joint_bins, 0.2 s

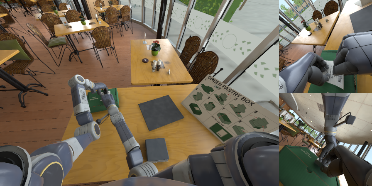R joints 92 -41 -106 59 -40 7 0, 524 240 113, 63 35 -69, 60 34 73, 2, tips 16 34 125, 17 58 124, 7 45 63, -10 43 56, -22 41 51. L joints 12 38 9 66 25 -89 -57, 578 256 99, -6 -2 -100, -75 65 4, 12, tips 13 -33 124, 21 -60 125, 4 -60 124, -12 -63 122, -28 -65 109. Torso joints 621. Base. Head -3 52. Camera 105 -3 696, 62 -3 -78, -5 -100 0

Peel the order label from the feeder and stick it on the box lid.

130 127 119 135 128 102 131 30 127 123 128 128 130 128 128 128 132 128 127 131 128 127 130 128 128 128 128 128 128 128 66 129 129 127 128 128 128 128 127 128 128 128 128 128 128 128 128 128 128 128 128 128
